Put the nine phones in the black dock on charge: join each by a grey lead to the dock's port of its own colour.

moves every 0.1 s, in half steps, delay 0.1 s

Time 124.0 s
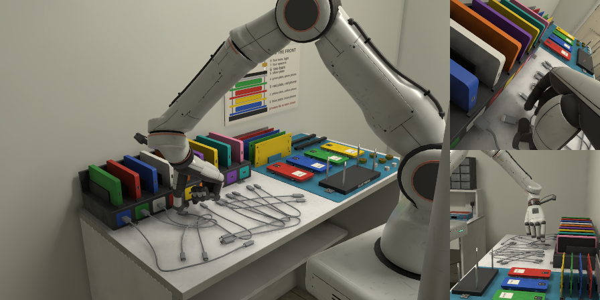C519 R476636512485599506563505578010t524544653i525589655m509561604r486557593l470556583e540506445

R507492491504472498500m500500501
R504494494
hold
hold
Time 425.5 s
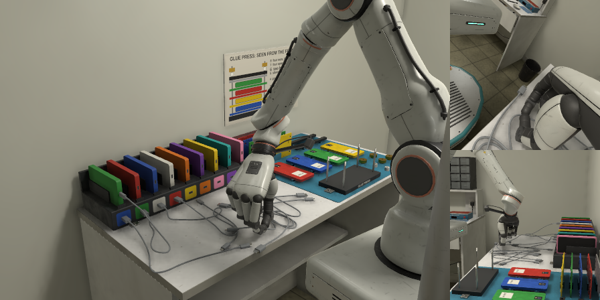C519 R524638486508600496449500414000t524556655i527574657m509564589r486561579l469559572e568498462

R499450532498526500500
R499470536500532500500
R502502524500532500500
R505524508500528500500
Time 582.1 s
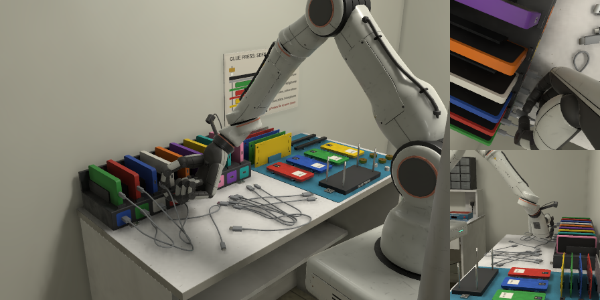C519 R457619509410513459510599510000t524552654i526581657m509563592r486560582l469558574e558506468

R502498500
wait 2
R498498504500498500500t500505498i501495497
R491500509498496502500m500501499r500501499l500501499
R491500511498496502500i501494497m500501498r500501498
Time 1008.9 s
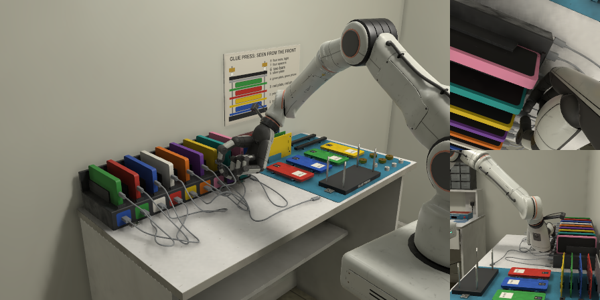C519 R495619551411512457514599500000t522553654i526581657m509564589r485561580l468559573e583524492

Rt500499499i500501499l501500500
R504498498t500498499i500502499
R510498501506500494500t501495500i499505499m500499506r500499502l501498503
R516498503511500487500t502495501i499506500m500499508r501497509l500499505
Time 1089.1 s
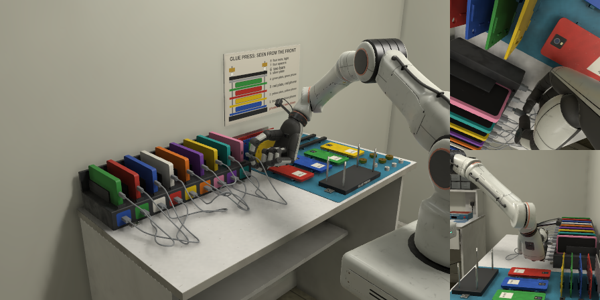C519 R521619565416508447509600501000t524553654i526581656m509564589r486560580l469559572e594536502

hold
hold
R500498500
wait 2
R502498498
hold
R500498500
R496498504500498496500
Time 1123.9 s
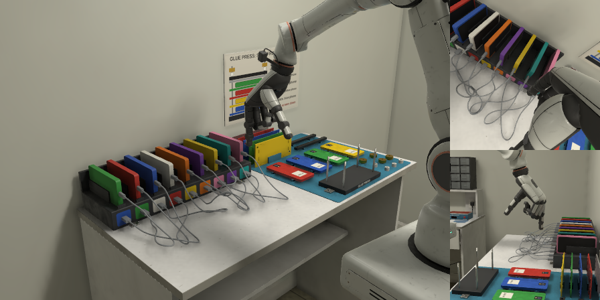C519 R532595543513593465437535570097t521485675i522644678m509562606r486556593l470555585e593493458

R494488504508526505500t500513500i500493499
R492490503508528503500t500510499i500495498
R492492505508528503500t500511500i500494499
R492494505508528503500t500513500i500489500
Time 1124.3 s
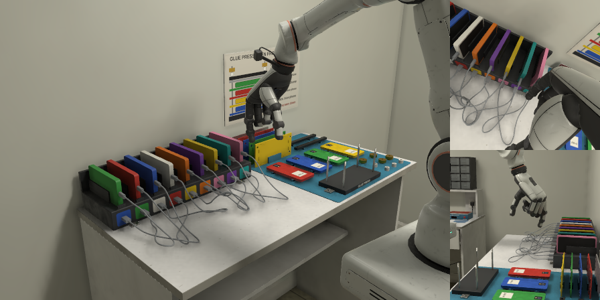C519 R530594544505594467450531581073t522502676i521631678m509562606r486557594l470555585e594491455

R492494505508528503500t500513500i500488500
R490496505508526503500t500511500i500488500
R489494507510526503500t500510500i500488500
R489496507510528503500t500509500i500488500
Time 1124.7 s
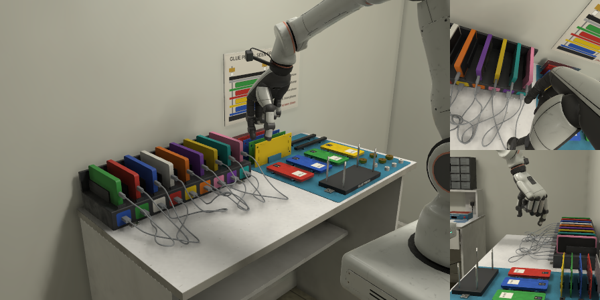C519 R527593546496596472468525591051t522518676i521617678m509562606r486557594l470555585e594489451

R487498507508528503500t500509500i500488500
R487500507508528503500t500509500i500488500
R487502507508528503500t500509500i500488500
R489502509508528501500t500510500i500488500
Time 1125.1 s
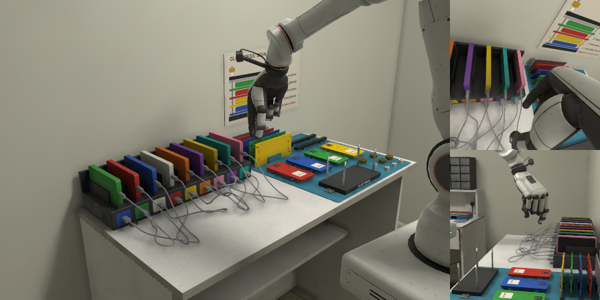C519 R524593549488597479487519597032t522529677i522602678m509562606r486557594l470555585e594489449

R489504509508528501500t500510500i501488500
R487504509508528503500t500510500i500494500
R487506507508528503500t500505500
R487506507508528503500t501510497i502486496m500500498r500501498l500500498
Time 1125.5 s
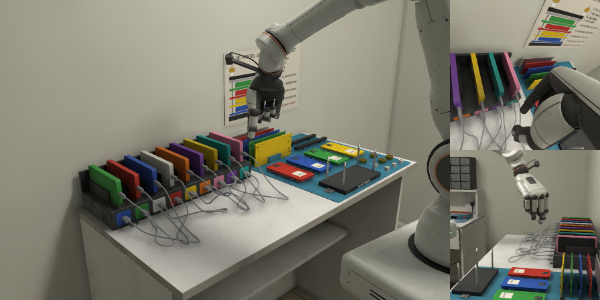C519 R520594551483598488508514599012t522541677i522589678m509562606r486557594l470555585e591489449

R487508507508528503500t500501500i500497500m501500500r500501500l501500500
R487510509508528503500t500502499i500498499m501500500l500500501
R487512509508528503500t501515495i502487495m500500497r500500498l500501498
R489512507508528503500t499499501i499502501m499500500r500500501l500500501
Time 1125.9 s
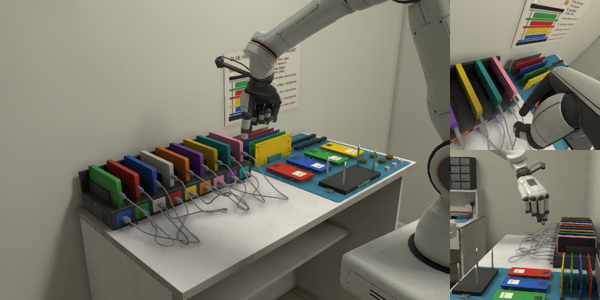C519 R517596554479598497529509595005t522546676i523583677m509562605r486557593l470555584e587491450

R489512507508526503500t500501500i500500501m499500500r499500500l501500500
R489514507508528503500t500510497i501491497m500500498r500500497l501500498
R490516505508528503500t500500501i500501500m500500501r500499500l501500500
R490518505508528503500t499493503i498509503r500500502l500500501
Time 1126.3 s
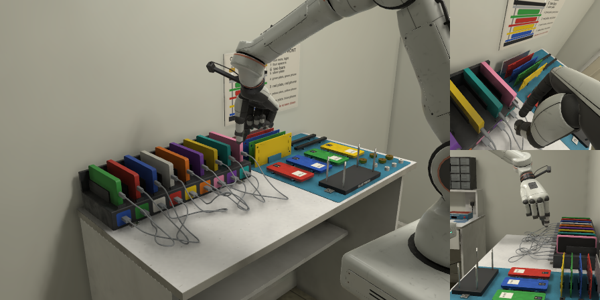C519 R514599556478597507548505588000t522554674i524576676m509562604r486557592l470556583e582493452

R492520505508528503500i498511503
R492522505508526503500
R492522505508526503500t500499500
R492524503506528502500
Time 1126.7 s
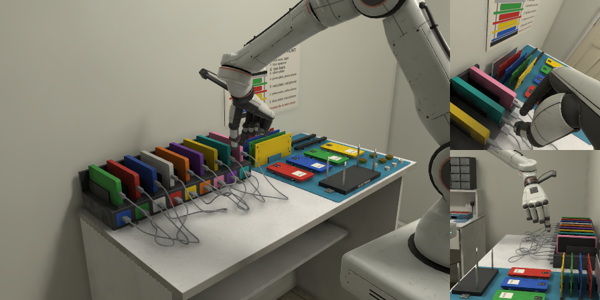C519 R512604558478596517565501576005t521547677i522584678m509562606r486557594l470556584e576497455

R496516502504522502500
R500506502
hold
R502498498
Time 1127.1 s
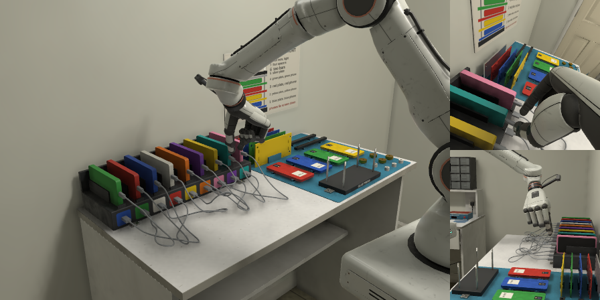C519 R510607559480595523576500565005t521548677i522585678m509562606r486557594l470556584e571501458

hold
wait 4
R504498500
hold
R504498500
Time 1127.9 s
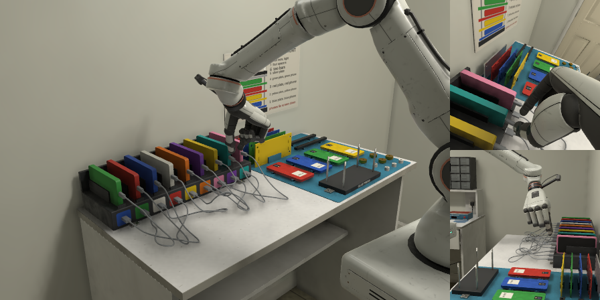C519 R510607559479595523575500566005t521548677i522585678m509562606r486557594l470556584e571501458

hold
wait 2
R500502500502500498500
R498508502
R498510504502500498500
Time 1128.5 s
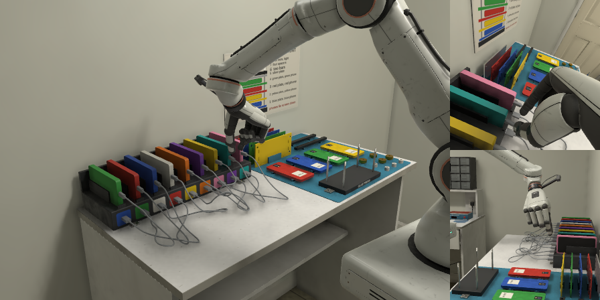C519 R510608560480595524575499566005t521548677i522585678m509562606r486557594l470556584e571501458

R498508504502500498500
R498506502502500498500
R498508502502500498500
R498508504502500498500
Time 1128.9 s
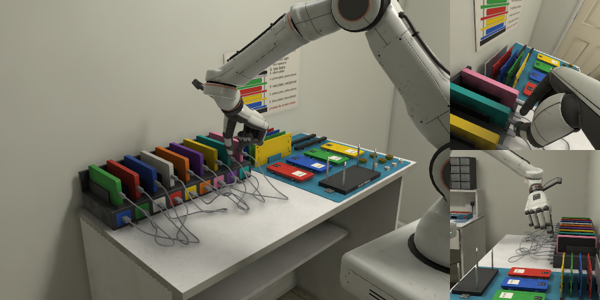C519 R509610560482595525575497566005t521548677i522585678m509562606r486557594l470556584e569503459

R498508504502498498500
R500508502502498498500
R500510500502500498500
R500510502502500498500
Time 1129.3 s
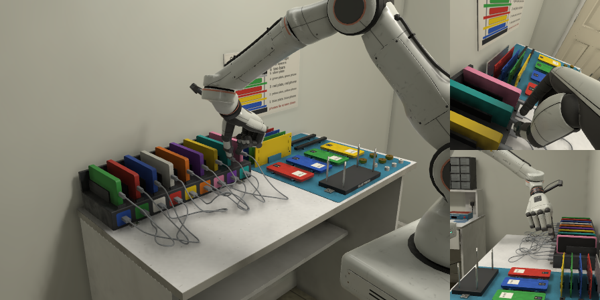C519 R509613561483595526575495566005t521548677i522585678m509562606r486557594l470556584e567504460

R498508502504500498500
R498508502
R500508500
R502508502500500498500
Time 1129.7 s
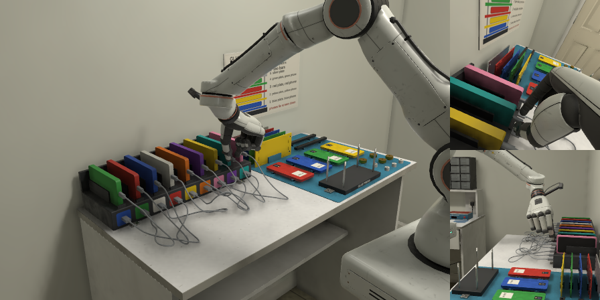C519 R508615562484595528575493566005t521548677i522585678m509562606r486557594l470556584e565506461

R502508502
R500508500
R502506500
hold
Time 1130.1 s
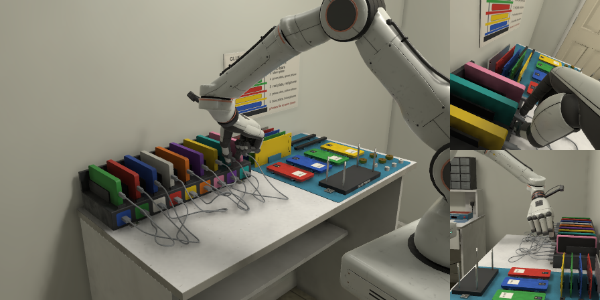C519 R508617562485595528575492566005t521548677i522585678m509562606r486557594l470556584e564507462

R502498500
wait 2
R502498498t500503500i500498500
Rt500505500i501496500
Rt500505500i501496500
Rt500504500i500495500
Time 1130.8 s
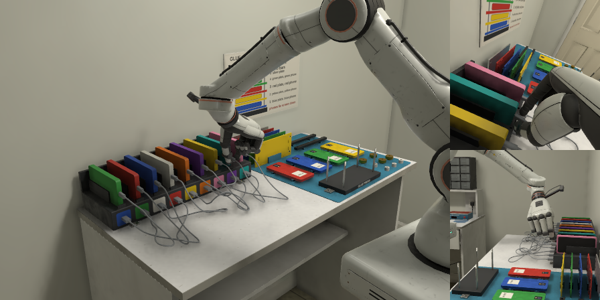C519 R508617562485595528575492566001t521550677i522583678m509562605r486557594l470556584e564508462

Rt500499500i500496500
Ri500495500
Rt501507498i501494498r500500499
Rt502521494i503482493m500500496r500500496l501500497
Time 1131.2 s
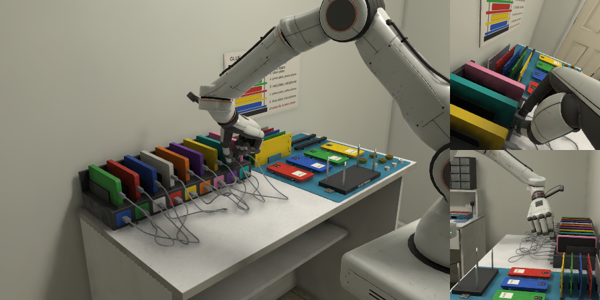C519 R508617562485595528575492566000t521551677i523579679m509562605r486557594l470556584e564508462

Rt503533487i505472486
Rt503534486i506469485m500500495r500500496l501501496
Ri506468484m500500495r500500496l501501496
Ri504467484r500500496
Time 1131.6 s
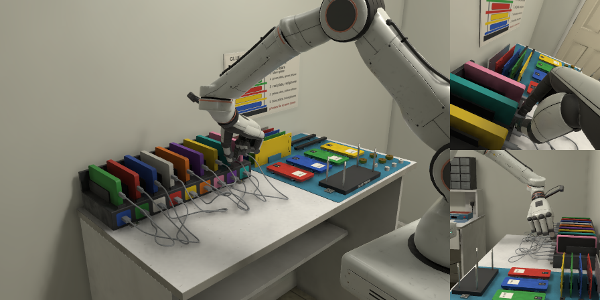C519 R508617562485595528575492566000t522555676i525577678m509562601r486557590l470556581e564508462

R502498498t505533486m500500496r500501496l500501497
Rm500500496r500501496l500501497
hold
Ri505468484m500500496r500501496l500501497
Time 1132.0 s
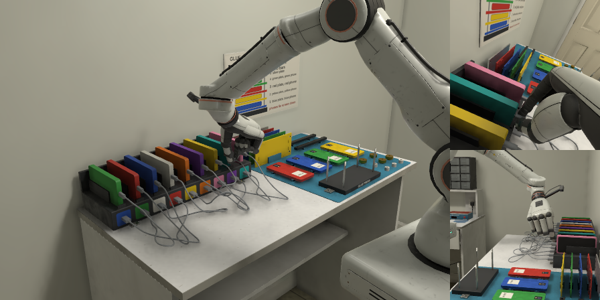C519 R508617562485595528575492566000t521555676i524577678m509562595r486558585l470558577e564508462

Rm500500496l500501497
hold
Rm500501497r499502498l500501498
Rt506536484i506464482m500502498
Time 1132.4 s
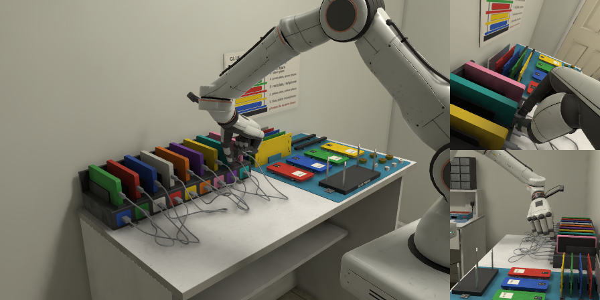C519 R508617562485595528575492566000t521555676i524577678m509562591r486559581l469559573e564508462

R500498502500506502500t506538482i506462480
R498498502500512502500t506539482i507462480r500502499
R496498502500514500500t507539482
R496498504500512500500
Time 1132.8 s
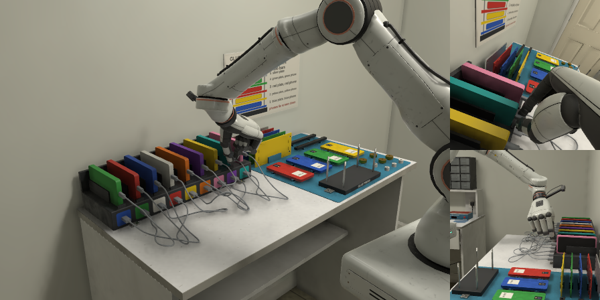C519 R507617562486595528579493561000t520555676i523577678m509564589r486561579l469560572e563509462

R496498506502508500500
hold
R496498506
R493496508
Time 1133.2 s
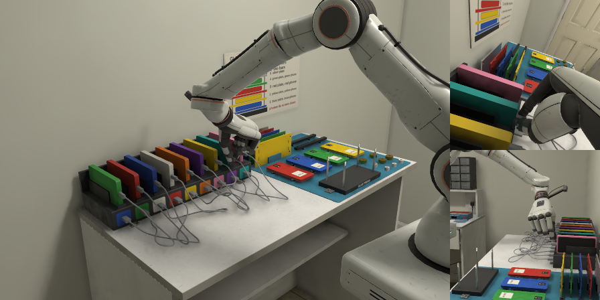C519 R507617563488595530582492557000t519556676i523577678m509564589r486561579l469560572e561511463

hold
R493496508
R493498508t511538483
hold
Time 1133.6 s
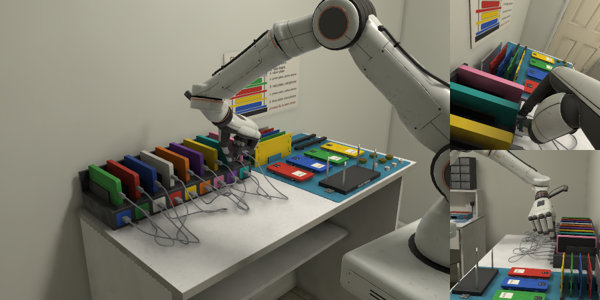C519 R507617563488595529582492557000t517556675i523577678m509564589r486561579l469560572e561511464

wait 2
R492498505t513538483
hold
R490498505
R490498505
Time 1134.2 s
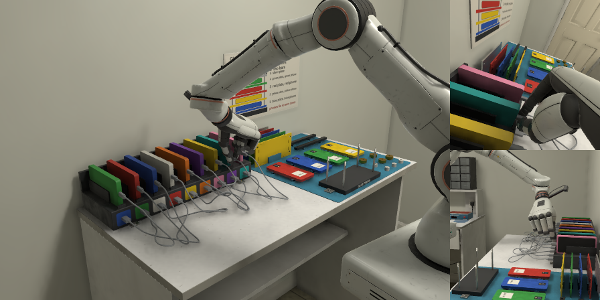C519 R507617563488595529582492557000t518556675i523577678m509564589r486561579l469560572e560512464

R490498505t509538482
hold
hold
hold
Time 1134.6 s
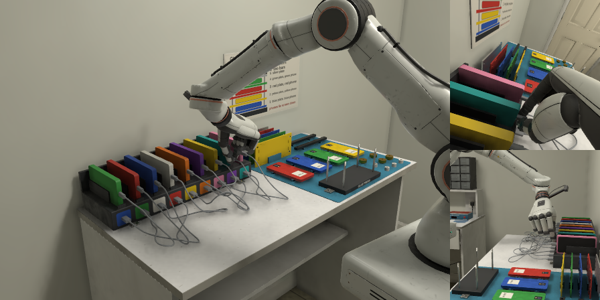C519 R507617563489595529582492557000t517557675i523578678m509564589r486561579l469560572e560512464

R496498502
R498498500
R500498498
R502500498
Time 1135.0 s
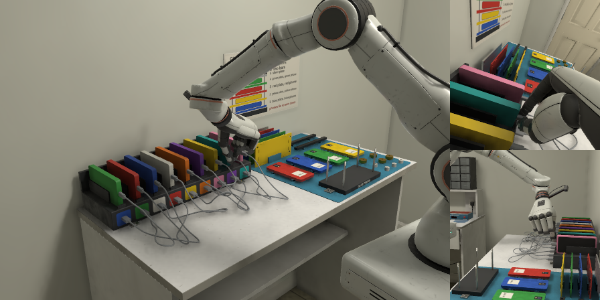C519 R507617563488595530582492557000t516557675i523578678m509564589r486561579l469560572e560512464

hold
hold
R500498498t507529488i506470486
Rt503510497i502489496
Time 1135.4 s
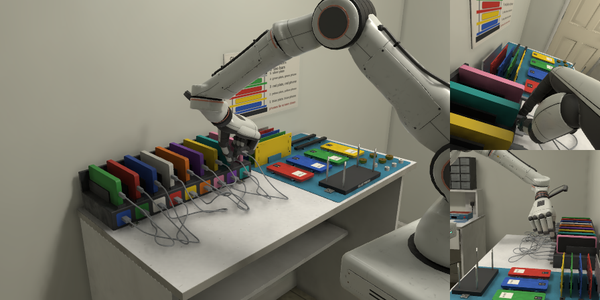C519 R507617563488595530582492557000t517557675i523578678m509564589r486561579l469560572e561511463

R502500498t500499500i500501500
Rt500499500i500501500
Rt500498500i500501500
Rt500498500i500501500
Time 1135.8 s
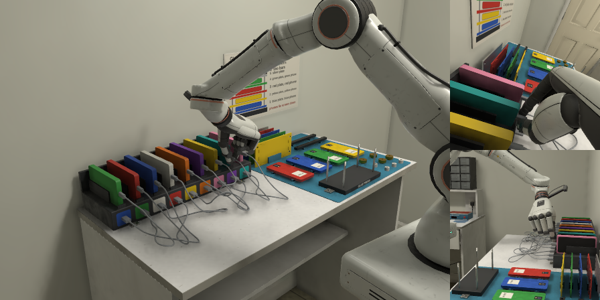C519 R507617563488595530581492557000t517554676i523580678m509564589r486561579l469560572e561511463

Rt501495500i499505500m500499502r500499502l500499502
Rt503494500i499506499m500501505
Rt503495501i499505500m500499507r500497508l501497507
Rt503498501i500502500m500498511r500498505l501498504
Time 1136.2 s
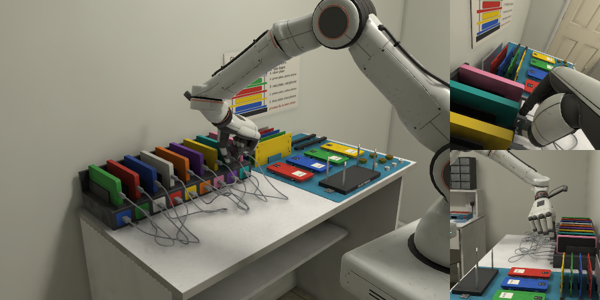C519 R507617563488595530581492558003t518550676i522584678m509564592r486561581l468559573e561511463

Rr500498509l501498508
Ri500499500m500501505r500499507
Rm500500503r500499506l501499505
Rm500500503
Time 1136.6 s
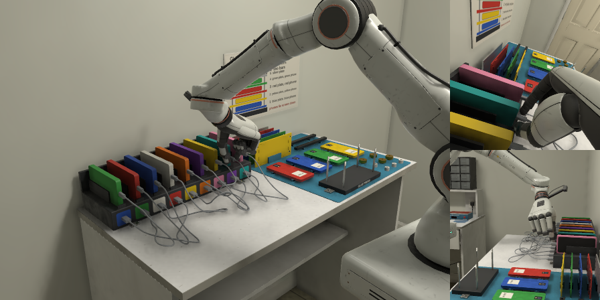C519 R507617563488595530581492558006t521548677i522586678m509562602r486558591l469556582e561511463

R504496498l501500502
R504488496
R506480494
R507472493
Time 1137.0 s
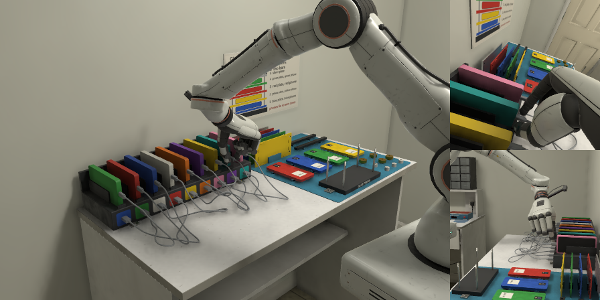C519 R507616562488595530581492558005t521548677i522586678m509562605r486557594l470555585e561510463

R507468489
R500470480
R488476471498498500500
R473482462
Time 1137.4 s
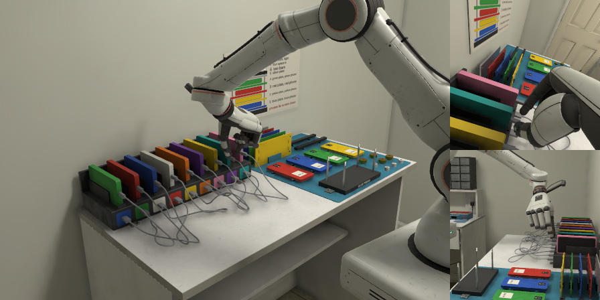C519 R507611560488595530581492558005t521548677i522586678m509562605r486557594l470555585e563507460

R463486457500498500500
R457490456500498500500
R455496456
R455504460498498500500
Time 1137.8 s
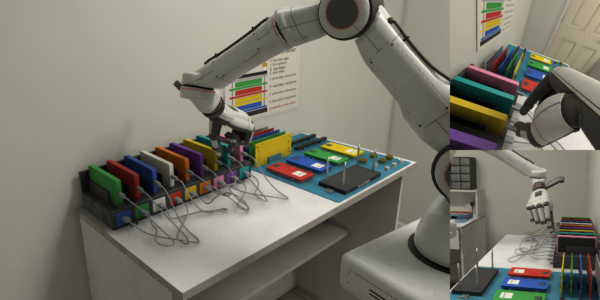C519 R500607551487595529580492559005t521548677i522586678m509562605r486557594l470555585e561506456

R457510466
R464516475500496502500
R471520484500496502500
R487514491
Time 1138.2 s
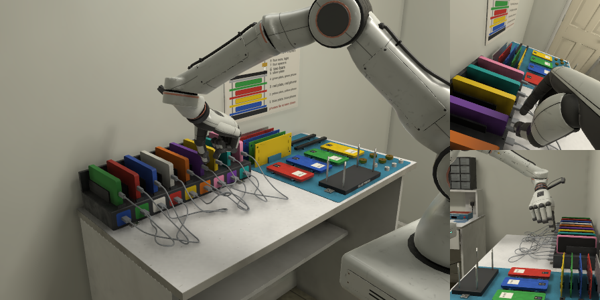C519 R490610544487595529580493560005t521548677i522586678m509562605r486557594l470555585e556510454

hold
hold
hold
R502500500
